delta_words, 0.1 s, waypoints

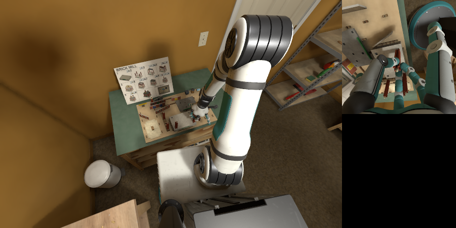R 174 785 444, -6 100 2, -75 -3 -67, 9, tips 0 -12 146, 94 -31 144, 6 8 146, -9 12 147, -100 -33 140. Base. Camera 920, 0 86 51, 100 0 0

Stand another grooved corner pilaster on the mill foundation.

R down 9 close 9t499507496i500500500m494498497r512488490l500500500 B500500500
